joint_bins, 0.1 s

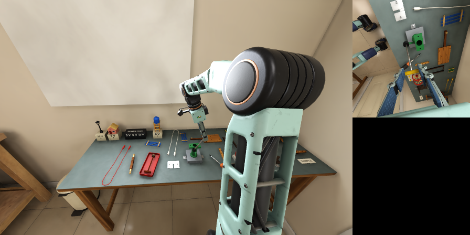R joints 25 17 26 98 -29 72 -73, 482 -125 252, -4 -34 -94, 99 -12 0, 43. Torso joints 307. Base. Camera 8 119 667, 84 -16 -51, -18 -98 0

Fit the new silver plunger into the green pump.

110 138 126 118 107 146 144 62 128 128 128 128
